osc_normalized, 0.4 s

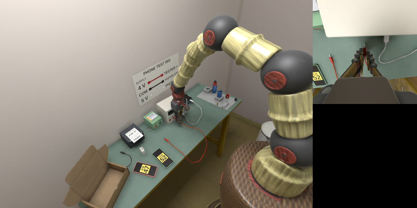R 540 -267 59, 1 -1 -100, -41 -91 1, 8. Base. Camera 203 426 844, 46 -63 -63, -86 -49 -14

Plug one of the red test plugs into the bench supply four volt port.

[0.072, -0.030, -0.058, 0.000, 0.000, 0.000, 1.00, 0.000, 0.000, 0.000]
